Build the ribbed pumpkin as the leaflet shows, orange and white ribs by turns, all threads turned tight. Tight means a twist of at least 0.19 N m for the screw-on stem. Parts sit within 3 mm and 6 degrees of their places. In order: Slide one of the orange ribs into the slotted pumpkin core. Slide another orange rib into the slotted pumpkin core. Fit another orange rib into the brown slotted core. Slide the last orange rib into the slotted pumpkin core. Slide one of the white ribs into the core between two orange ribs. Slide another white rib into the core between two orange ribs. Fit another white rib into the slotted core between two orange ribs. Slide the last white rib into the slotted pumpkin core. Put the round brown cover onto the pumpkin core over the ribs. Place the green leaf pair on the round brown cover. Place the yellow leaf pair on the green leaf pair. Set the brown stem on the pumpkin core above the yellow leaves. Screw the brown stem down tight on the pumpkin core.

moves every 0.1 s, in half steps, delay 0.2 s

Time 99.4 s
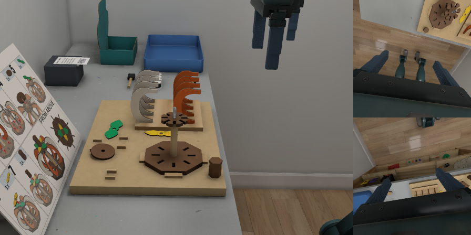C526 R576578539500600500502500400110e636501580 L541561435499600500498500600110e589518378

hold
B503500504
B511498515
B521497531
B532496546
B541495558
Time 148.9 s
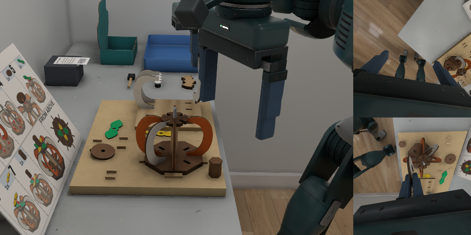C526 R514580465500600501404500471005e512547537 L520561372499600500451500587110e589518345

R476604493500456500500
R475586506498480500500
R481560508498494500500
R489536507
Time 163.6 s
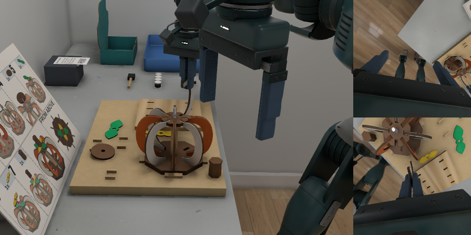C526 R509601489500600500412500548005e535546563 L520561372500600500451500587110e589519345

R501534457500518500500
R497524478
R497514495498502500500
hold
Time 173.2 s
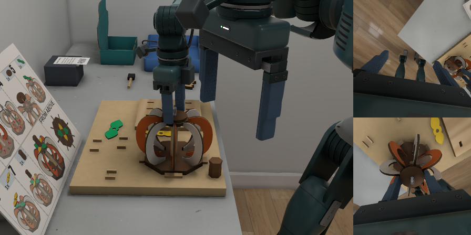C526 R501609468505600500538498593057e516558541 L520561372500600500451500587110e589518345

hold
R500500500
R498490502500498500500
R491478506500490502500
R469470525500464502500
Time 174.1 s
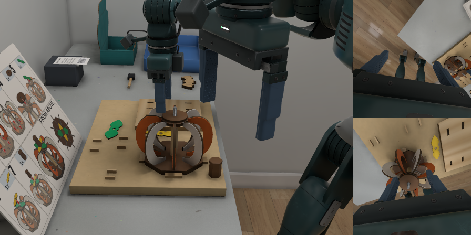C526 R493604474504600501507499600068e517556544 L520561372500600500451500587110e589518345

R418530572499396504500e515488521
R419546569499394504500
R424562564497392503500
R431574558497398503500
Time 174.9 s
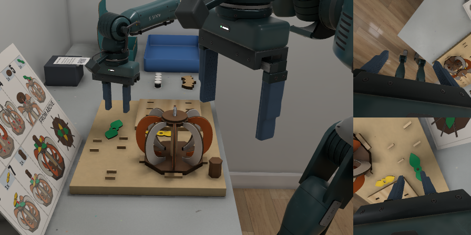C526 R463623501501600500403500524040e521556549 L520561372500600500451500587110e589518345

R495514503
hold
hold
hold
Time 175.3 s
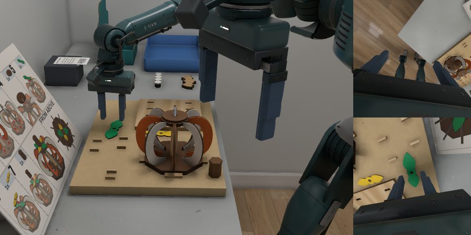C526 R461630503500600500401500513040e520558547 L520561372500600500451500587110e589518345

R502520502
R504540501
R502546502
R500534502
R500518500
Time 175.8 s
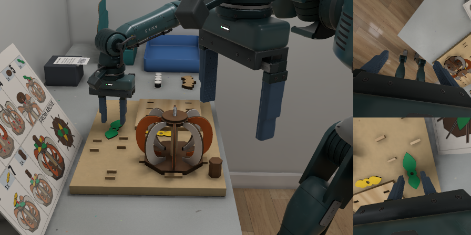C526 R461633504500600500401500513040e520559547 L520561372500600500451500587110e589518345

hold
hold
R500502500500500498460
hold
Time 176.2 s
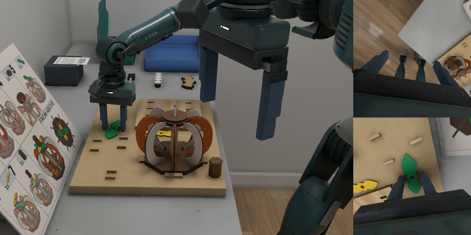C526 R461638504500600500401500513040e520561546 L520561372500600500451500587110e589518345

hold
hold
hold
R502494500
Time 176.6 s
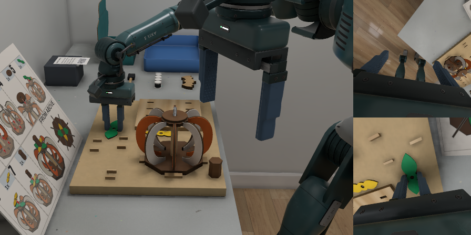C526 R461638504501600500401501513024e520561546 L520562372500600500451500587110e589518345

R502482498
R503464495
R508448492500502500500
R519428483500506500500
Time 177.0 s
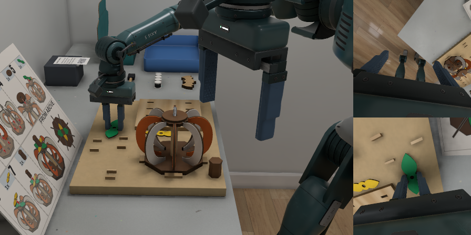C526 R461636504501600500401501513024e520560547 L519562372500600500451500587110e589518345

R531414475500508500500
R543406464500510500500
R552408456500512498500
R560416448500512498500
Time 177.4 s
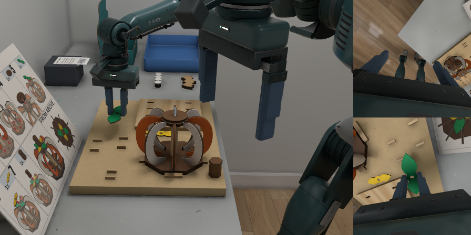C526 R465622500500600500401500516024e522556550 L519561372500600500451500587110e589518345

R569426442500510498500
R575440434500510500500
R580456429500512498500e484490483
R583474424502512498500e478500474
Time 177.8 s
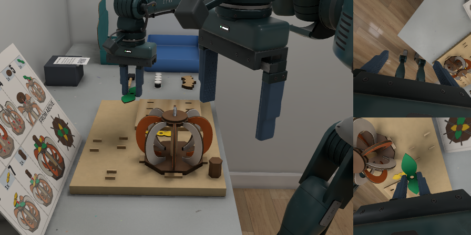C526 R477604490500600500403500524024e522552551 L519562372500600500451500587110e589518345

R582490426502510498500e474508467
R573506434500506498500
R557514450500504498500
R532516470
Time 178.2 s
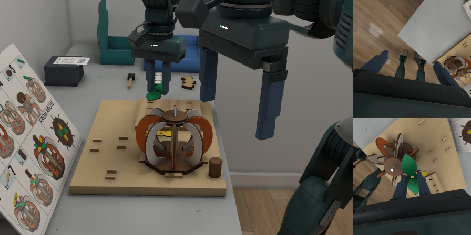C526 R493598474500600500405499532024e518552546 L520561372500600500451500587110e589518345

R513516487
R503510497
hold
hold
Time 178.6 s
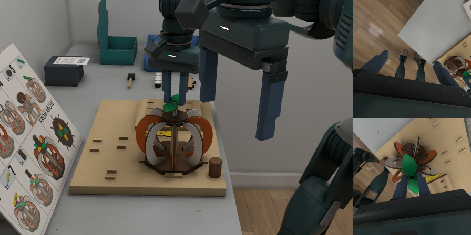C526 R501601467500600500406500534024e515555541 L520561372500600500451500587110e589519345

hold
R498502502
R499506504502500502500
R501508504
R500508502
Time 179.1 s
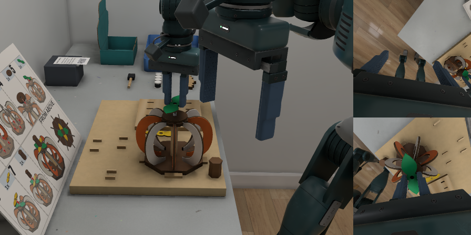C526 R501601467500600500406500534024e515555541 L520561372500600500451500587110e589519345

R500510500
R500512500
R500514500
R500516500
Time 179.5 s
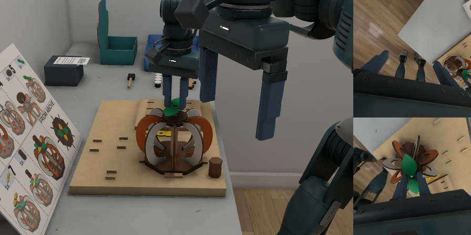C526 R501603468500600501406499534024e515555541 L520561372500600500451500587110e589519345

R500516500
R500516500
R500512500
R500508500
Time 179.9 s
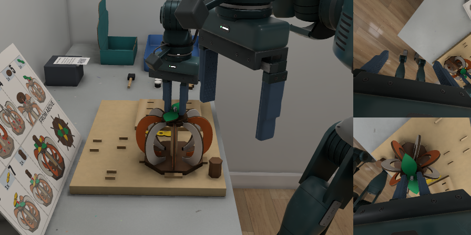C526 R502607468500600501406499534024e516556542 L520561372500600500451500587110e589519345

hold
hold
R500502500500502500512
hold
R500502500500500500500
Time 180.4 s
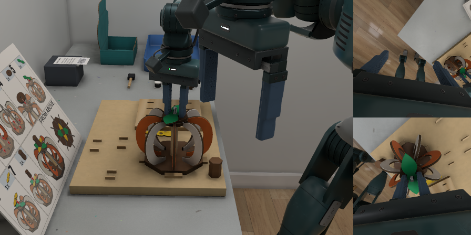C526 R502608468500600501406499534024e516557542 L520561372500600500451500587110e589519345

hold
R500496500
R500482500
R498468509498498500500
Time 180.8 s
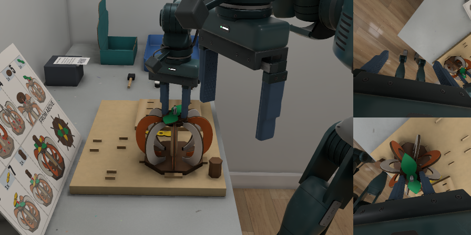C526 R501608468500600501406499534036e516557542 L520562372500600500451500587110e589519345

R497458521498494500500
R490464545496490501500
R482480574492486502500
R476506594490484502540
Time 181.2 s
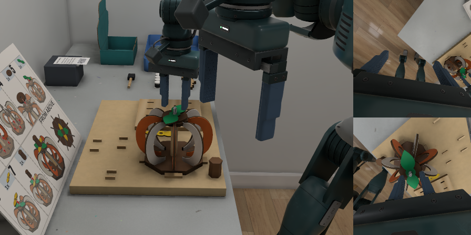C526 R501602470500600500405500533036e517554544 L520562372500600500451500587110e589519345

R475532600490482502540
R477558589490482502540
R479580572490482502540
R484594549492482502540
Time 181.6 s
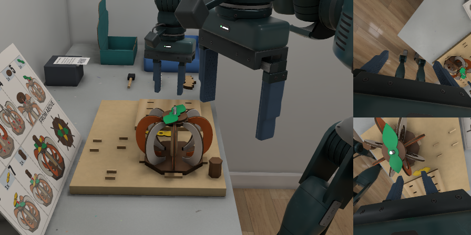C526 R497603487499600494402500522049e530548559 L520561372500600500451500587110e589519345

R489600525492484502537
R494584510494490501500
R496556501
R498530498498498500500
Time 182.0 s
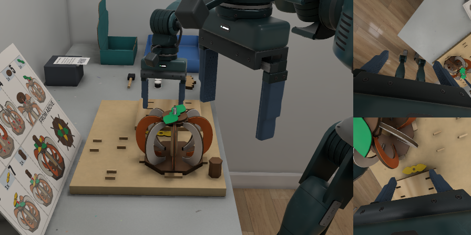C526 R493621499499599488400500509085e537546564 L520561372500600500451500587110e589519345

hold
R500502500500500500500
hold
hold
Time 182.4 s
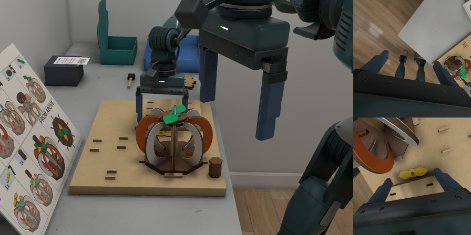C526 R493629499499599486400500507104e536548564 L520561372500600500451500587110e589519345

R499518496
R497536495502500502500
R499540494
R499530496
R500516498
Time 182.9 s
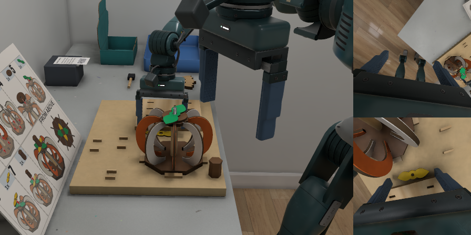C526 R493633498499599486400500507104e535549563 L520561372500600500451500587110e589519345

R500506498500500500460
R500500500500500500460
R500500500500500500460
R500498500500500500460
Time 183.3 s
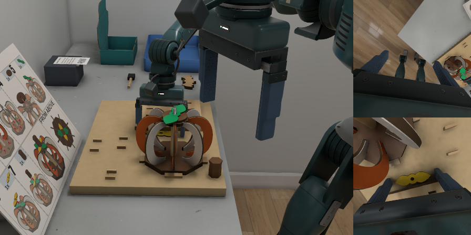C526 R493637498499599487400500507104e533551561 L520561372500600500451500587110e589519345

R500500500500500500490
R500500500500500500490
R500498500500500500490
R500490500
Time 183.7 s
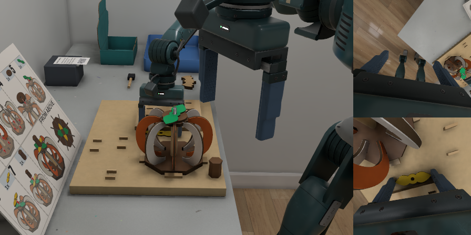C526 R493637498499599487400500507088e533551561 L520561372500600500451500587110e589519345

R500476500
R500456500
R502434498
R504408489500506500500
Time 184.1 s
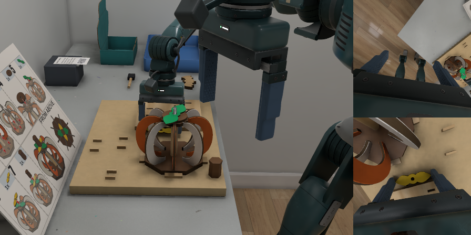C526 R493634498499599487400499507088e534550562 L519562372500600500451500587110e589519345

R507390478500512500500
R513386458500518498500
R517394439500522498500
R524416415500526498500e446514461
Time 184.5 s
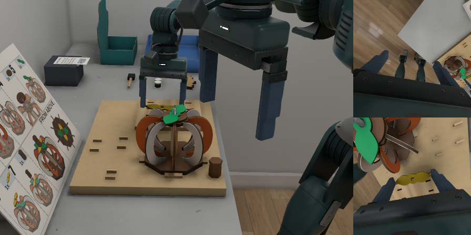C526 R494614494497599487401499513088e536546564 L520561372500600500451500587110e589519345

R528442397500526498500e431522440
R527474400500520500500
R524502415500512500500
R515514446
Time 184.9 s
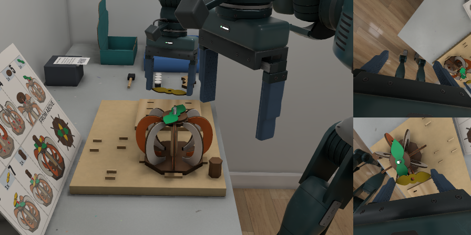C526 R498598476496599487405500530088e527549557 L520562372500600500451500587110e589519345

R507518476
R501512494
hold
hold
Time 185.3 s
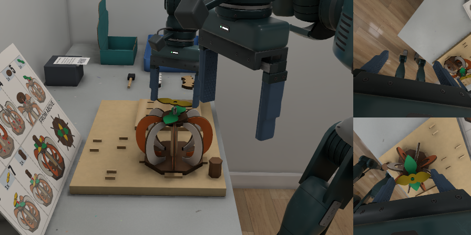C526 R501600466495599487406500533088e519553547 L519561372500600500451500587110e589519345

hold
R500502502497502497500
R500506502495504495500
R500508500495502497500
R500508500
